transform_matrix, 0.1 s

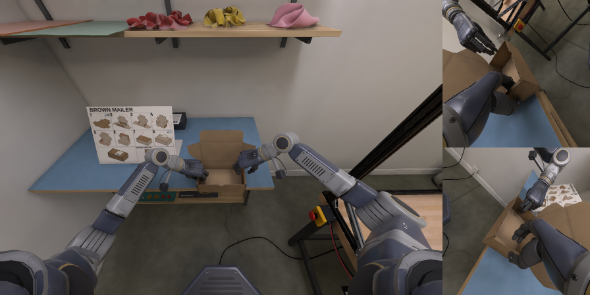R 503 -107 893, 20 -1 -98, 1 100 0, 28, tips 16 28 123, 23 71 125, 6 71 125, -10 40 65, -21 39 59. L 506 111 836, 25 -3 -97, -1 100 -4, 8, tips 14 -44 122, 23 -66 123, 7 -67 124, -10 -43 56, -22 -42 51. Base. Head 0 45. Camera 113 0 1439, 71 0 -71, 0 -100 0
right matrix: -0.981 0.008 0.195 0.503 0.007 1.000 -0.005 -0.107 -0.195 -0.004 -0.981 0.893; gripper: 0.028; thumb: 0.016 0.028 0.123; index: 0.023 0.071 0.125; middle: 0.006 0.071 0.125; ring: -0.010 0.040 0.065; little: -0.021 0.039 0.059
left matrix: -0.967 -0.014 0.254 0.506 -0.023 0.999 -0.034 0.111 -0.253 -0.039 -0.967 0.836; gripper: 0.008; thumb: 0.014 -0.044 0.122; index: 0.023 -0.066 0.123; middle: 0.007 -0.067 0.124; ring: -0.010 -0.043 0.056; little: -0.022 -0.042 0.051
base: 0.000 0.000 0.000
head: -0.002 0.786

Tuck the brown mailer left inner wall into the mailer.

right matrix: -0.981 0.008 0.194 0.503 0.007 1.000 -0.005 -0.108 -0.194 -0.003 -0.981 0.888; gripper: 0.027; thumb: 0.016 0.029 0.123; index: 0.024 0.069 0.125; middle: 0.006 0.069 0.125; ring: -0.010 0.040 0.066; little: -0.021 0.039 0.060
left matrix: -0.970 -0.016 0.243 0.506 -0.022 0.999 -0.025 0.112 -0.243 -0.029 -0.970 0.830; gripper: 0.019; thumb: 0.014 -0.034 0.123; index: 0.023 -0.072 0.124; middle: 0.007 -0.072 0.125; ring: -0.010 -0.042 0.058; little: -0.022 -0.042 0.052
head: -0.004 0.786
